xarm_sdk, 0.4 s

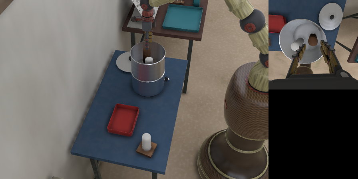R 654 -292 333, 0 0 -100, -14 -99 0, 60. Camera 685 1137 1531, 3 -66 -75, -100 0 -4
arm.set_servo_cartesian([654.2, -291.8, 332.6, -180.0, -0.2, -8.2])
arm.set_gripper_position(385)

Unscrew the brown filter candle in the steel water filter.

arm.set_servo_cartesian([660.2, -291.2, 309.2, -179.8, -0.1, -8.1])
